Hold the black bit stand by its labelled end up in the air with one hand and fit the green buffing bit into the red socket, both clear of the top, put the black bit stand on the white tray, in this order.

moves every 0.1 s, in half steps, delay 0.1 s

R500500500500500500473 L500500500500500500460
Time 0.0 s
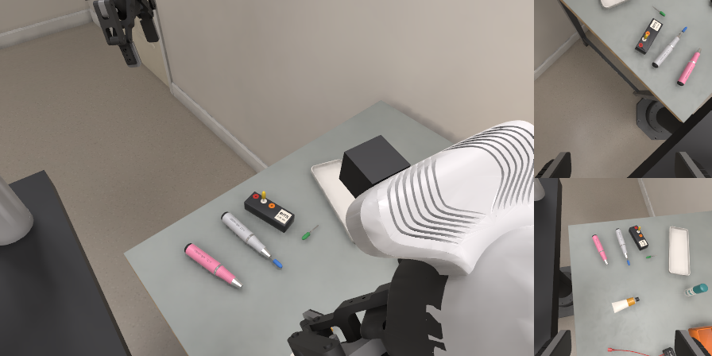C549 R520572282484587547588491547085e456494229 L451583392515598491490492401085e367494369

R501510512500498502500 L512508489501496498460
R500524533503494503500 L529518475504488493460
R499536549505490505500 L544526461505484488500
R499542556506490507500 L549530455507482486500
R501544557504492507500 L552532453509480486460
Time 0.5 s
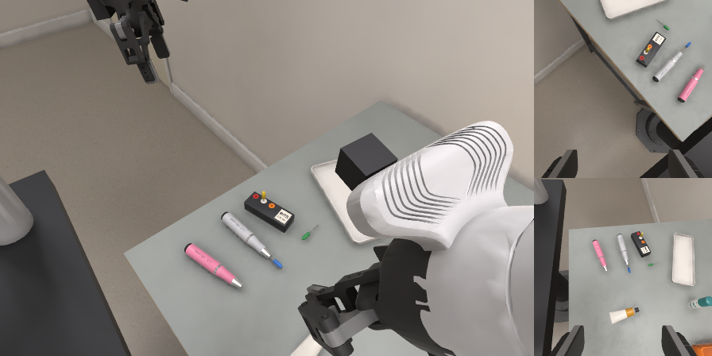C549 R520578290478585548586493551060e462494228 L458587386521598495499495400070e367494369

R501542555505492505500 L551532453507482486467e508500490
R500540553505492503500 L548530458507484486500e516500490
R500538551505492505500 L551532455507482486500e521500493
R499538549505494505500 L549532454505484488500e528502495
R499538548503494503500 L545530463505486488500e531502493
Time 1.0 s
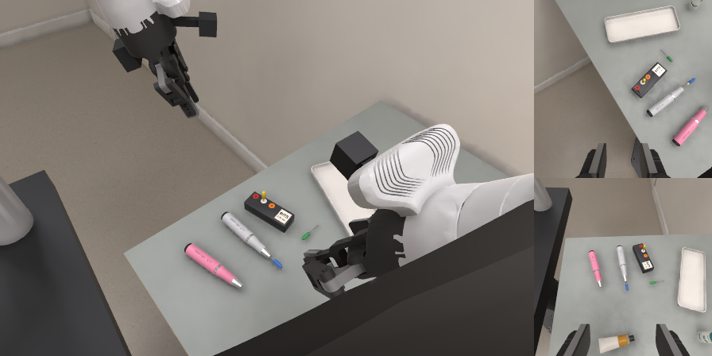C549 R520590305469581549582496558058e480495228 L471596373531595505515500401030e371494368

R498536544503494503500 L543530463505488488500e534504488
R501522529 L544530461505486488500e539504481
L545530463506486490500e543506473
R500500500502500500500 L544532461506486490500e547508466
L547534462507484488500e549512455
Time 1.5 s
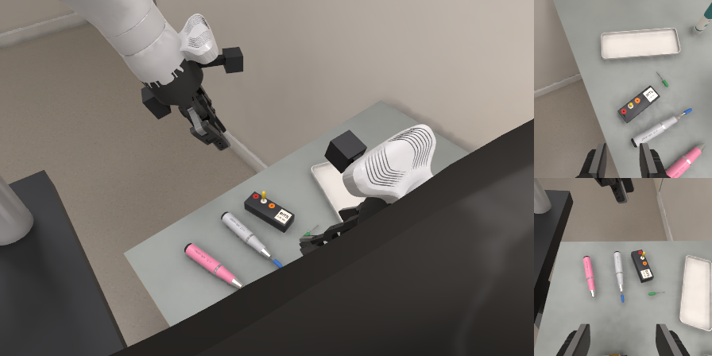C549 R520596313466580549579497561058e491498230 L483604363539591514528502404030e382495363

L546536460507484488500e548514443
R500498500 L547538462507484488500e549520431
L552542459507482486500e552528407
L558546457507480486500e552540383
R500500500 L562554457510478483500e551558358
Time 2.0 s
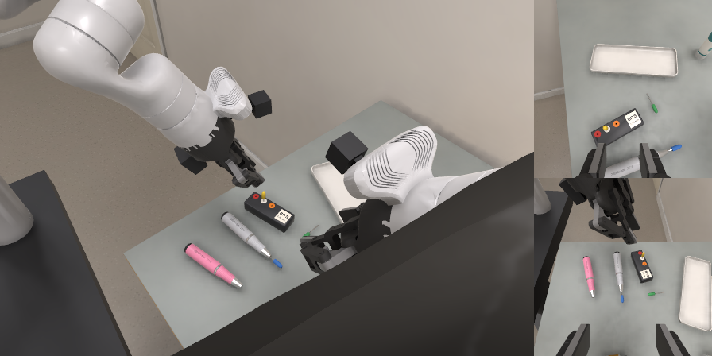C549 R520596313465580550579497561058e491498230 L497615352545586526544504410030e396500346

L562560459512474481500e550578346
L561562461512474481500e547592351
L557562472511472479500
L544562485510474481500
L532558496509480486500
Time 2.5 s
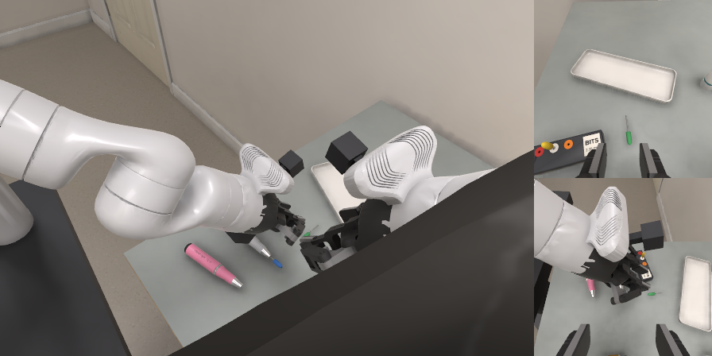C549 R520596313465580550579497561058e491498230 L513632343549574545566502425030e410522309

L520540506505486488500
L507520503
hold
hold
L500500500
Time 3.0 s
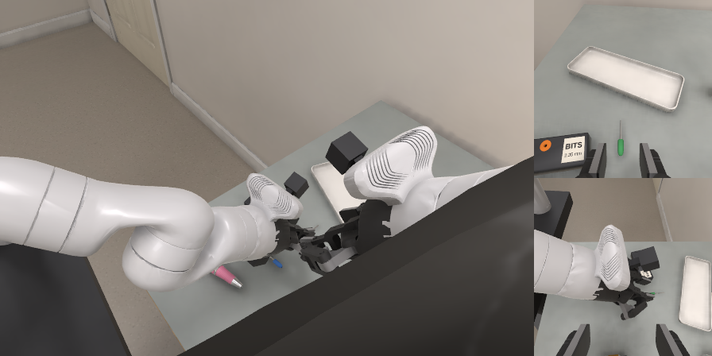C549 R520596313466580550580497561058e491498230 L516639343550569552572500430030e414536296

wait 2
L500504502500500500485
L504518509
L508534517
L511544520
L514544515
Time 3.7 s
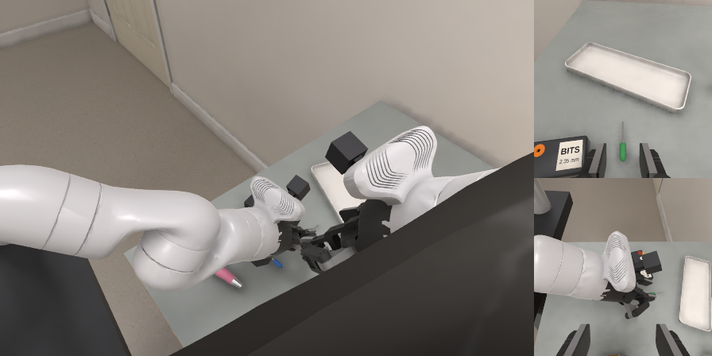C549 R520596313466580550580497561058e491498230 L518644345550570552572500431030e416538296

L511536512
L508524508500500500500
L505512503
hold
hold
L499502502500500500492
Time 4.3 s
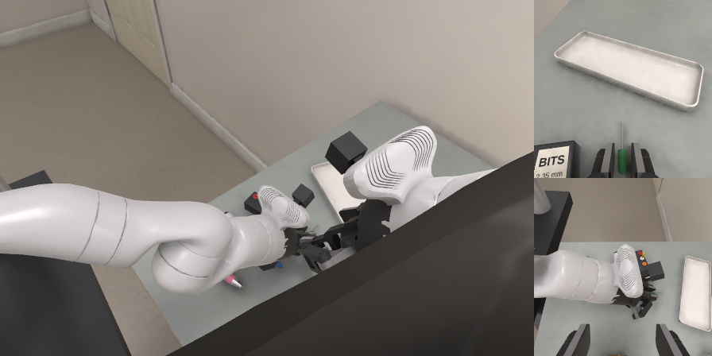C549 R520596313466580550580497561058e491498230 L520651348550570552572500430015e421544294

L499502502500500500492
L500502502500500500492
hold
L502502500500500500490
hold
hold
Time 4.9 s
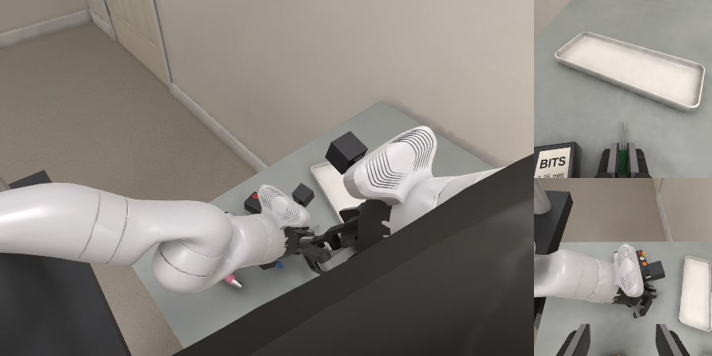C549 R520596313466580550580497561058e491498230 L520651348550569552572500431007e421544294

hold
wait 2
L498478500496500501500
L497456503491498504500
L497446507481496507500
L494458508470494511500
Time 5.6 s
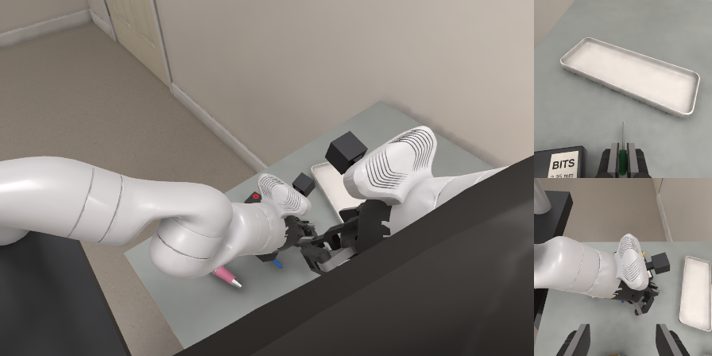C549 R520596313466580550580497561058e491498230 L519645348548573549573498431006e420539298

L492462508466492514500
R500502502 L492460510464492515500
R500512516500496502500 L493460512464492513500
R500522533503492503500 L491458514464492513500
R500532545503492505500 L489460515464494515500
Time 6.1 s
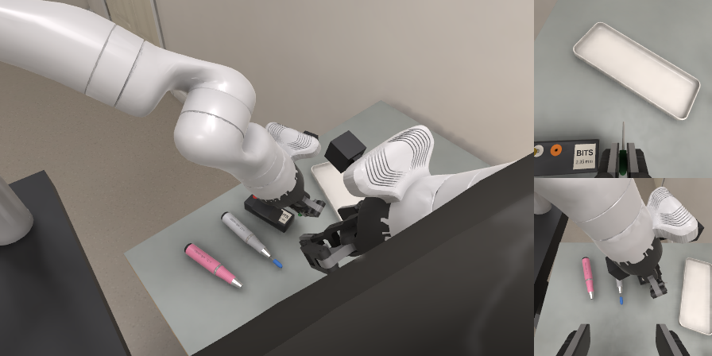C549 R520598315464579549578497562058e493499231 L517634351536589527578487440006e423519328

R498538552504490507500 L487460515464494513500
R497546558506490507500 L486462520464492513500
R498548560506490507500 L486462520462492513500
R496550561506490507500 L486460520462494513500
R495552559506490507500 L485462522464494513500
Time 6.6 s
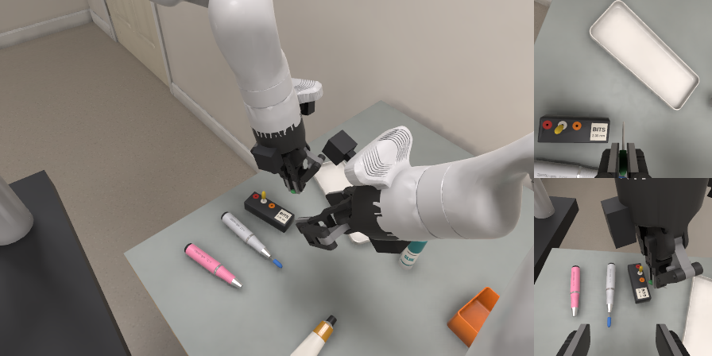C549 R519610331454574549572499570058e512508239 L513623356524597498584478451006e423512354

R493554555506492507500 L485462522464492513500
R493556555505492505500 L485460524464492515500
R490558552505490505500 L483460525464494515500
R486560546506490507500 L483462525464494513500
R485560541506492507500 L482464527462492513500
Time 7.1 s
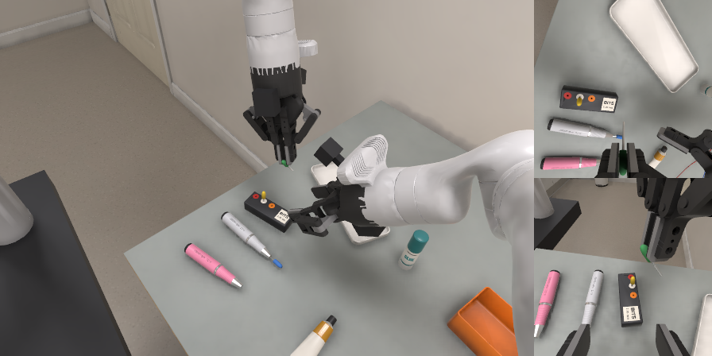C549 R517625346444569547565500576058e530523251 L509612363513594468590475464006e424513372

R486556534505492505500 L482464527462492513500
R486550526503494503500 L484464526464494515500
R487540515503498503500 L485468524468494514500
R492522508 L489482515479496507500
hold
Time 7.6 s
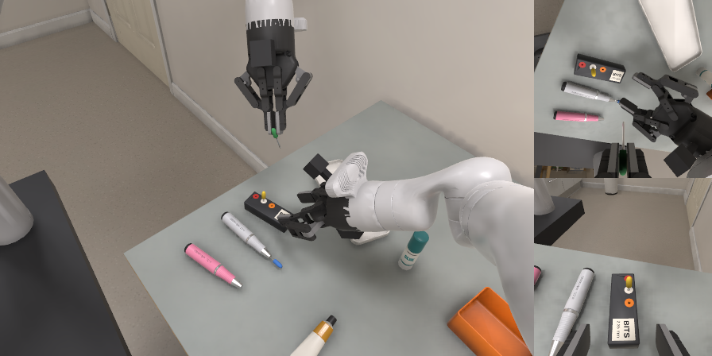C549 R513639353439564546560501580058e540537260 L505602370507581442595477478006e427519389

hold
hold
hold
L500500500
R498502500500498500490
R491516506
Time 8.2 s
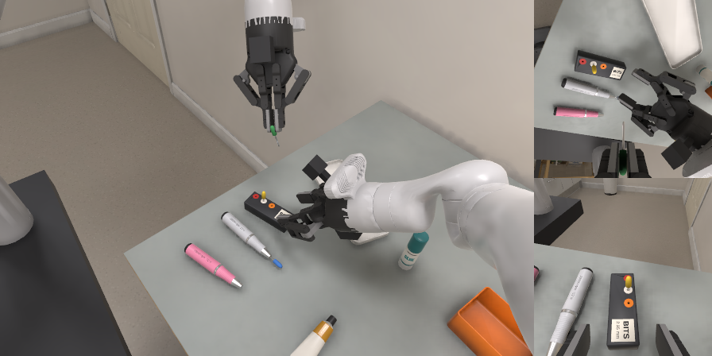C549 R513639353439564546560500580058e540537260 L504602370506580441595477479006e427520391

R482534512
R479542513
R483540514
R486534510
R491524506
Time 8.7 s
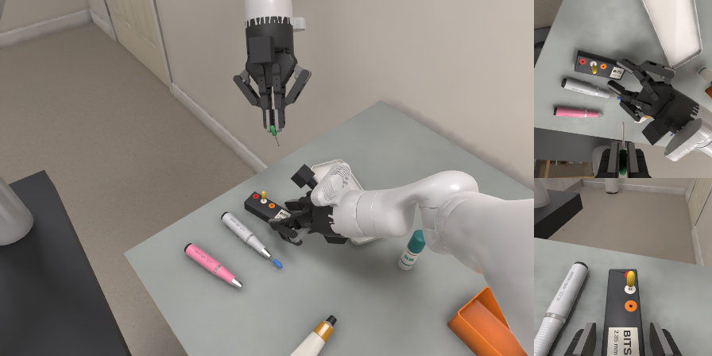C549 R509648357438564546560500580048e542543264 L504602370506580441595477479006e427520391

R495512503
hold
R500500500
R502500500500500500460
R502500500500500500460
R502500500500500500460
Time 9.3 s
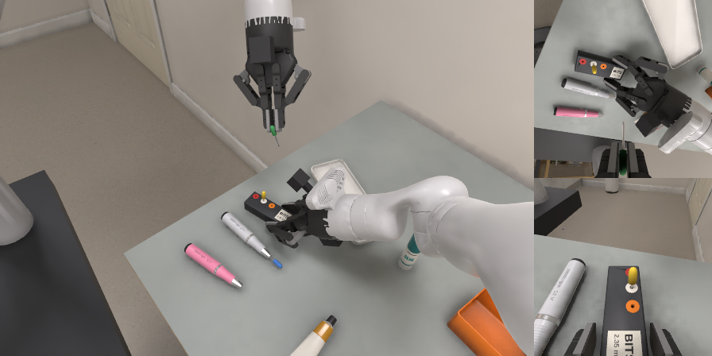C549 R508651357438564546560500580048e543545265 L504602370506580441595477479006e427520391

hold
R500500500500500500460
R498500500500500500490
R498500500500500500490
R498500500500500500490
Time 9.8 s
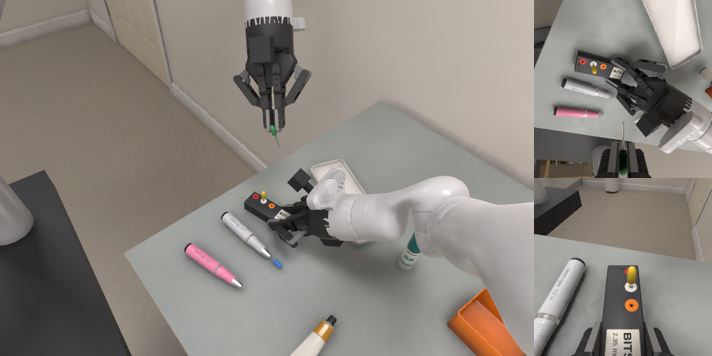C549 R508651357438564546560500580035e543545265 L504602370506580441595477479006e427520391

hold
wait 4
R504472499501502498500 L507500488
R509444494503506493500 L516502474500500502500
R524424482505514486500e455414451 L520502462
R536424469506522482500e446406430 L523504466
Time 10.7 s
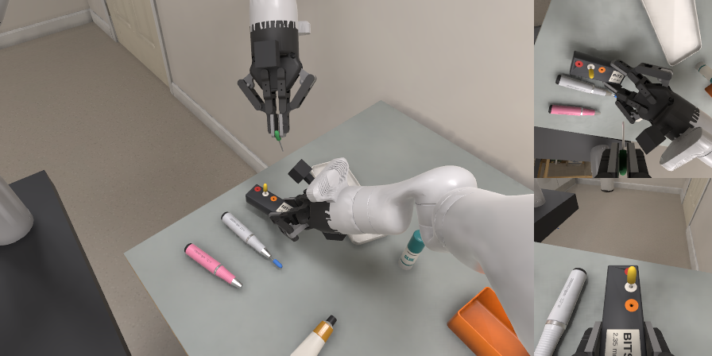C549 R509643356443566549563497578035e541539262 L507602366505580441595478479006e429520390

R552428459508524480500 L524514470
R556442452508522480500 L521526475498498500500
R553460455506520484500 L518532488
R541472464505514488500 L512532499
R520486481503506493500 L507530504
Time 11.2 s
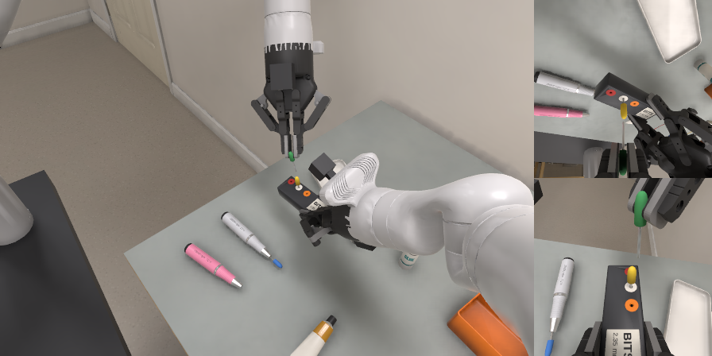C549 R523627345466570563575480563035e527519242 L512608360506580440595478479006e434524387

R507494494501502498500 L505524503
L505518503
L504516499
L502508500
hold
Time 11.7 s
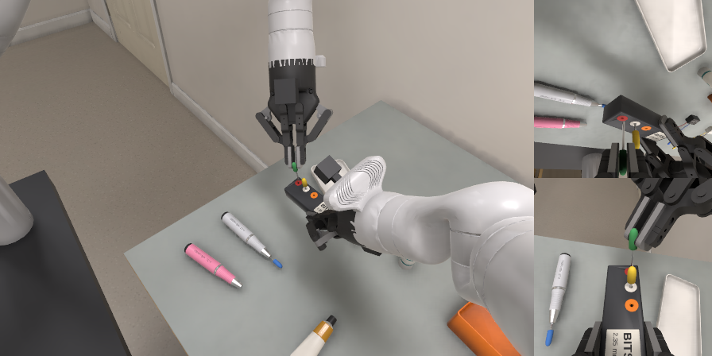C549 R524626343469570564576478561035e525517239 L513614360506580440595478480006e436527388

hold
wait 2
L498502500499500502500
L500504500
L500508500499500502500
L502506500
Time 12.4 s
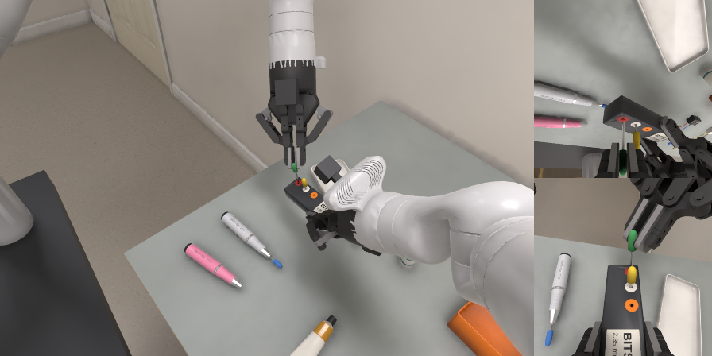C549 R524626343469570564576478561035e525517239 L513614360505580440596479480006e437527388

L502508501
L502508501
R500500500 L502508500
hold
hold
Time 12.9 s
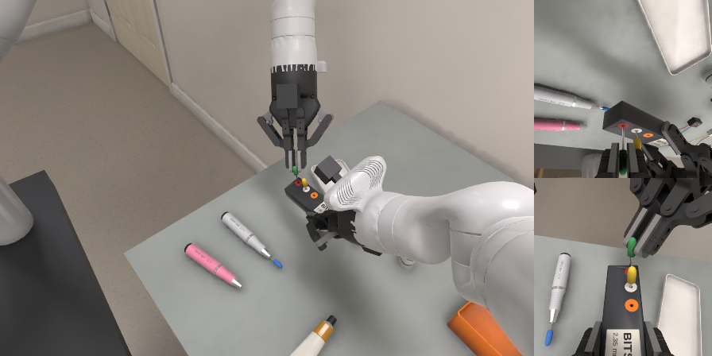C549 R525626343469570564576478561035e525517239 L514616360504580440596479480006e438528389

hold
L502508500
L504518501498498499500
L502524501495486497500
L501522504491472498500
L499512502491466498500
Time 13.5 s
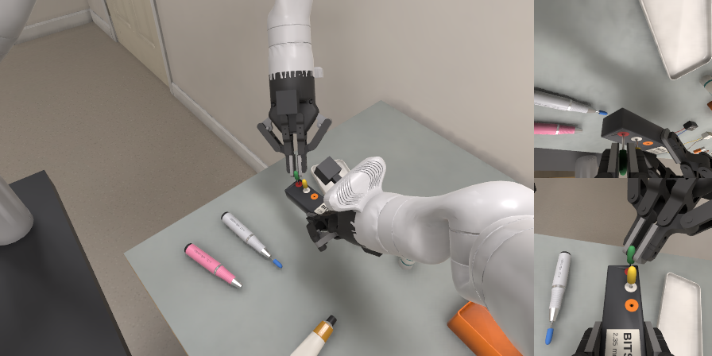C549 R525626343469571563576478561035e525517239 L514619360510578438597478487006e437528389

L496510501491464498500
L496508501492464500500
L496508501494470501500
L498506500500496502500
L502506501507522503500
